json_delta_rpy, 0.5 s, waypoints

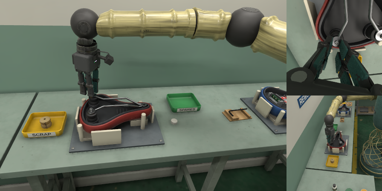R 711 374 124, 3 6 -100, -82 57 1, 18. Camera 87 383 511, 78 -27 -56, -30 -95 5

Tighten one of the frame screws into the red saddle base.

{"arm": {"position": {"x": -0.4, "y": 0.3, "z": -0.6}, "rotation": {"roll": 0.0, "pitch": 0.0, "yaw": 3.5}}}
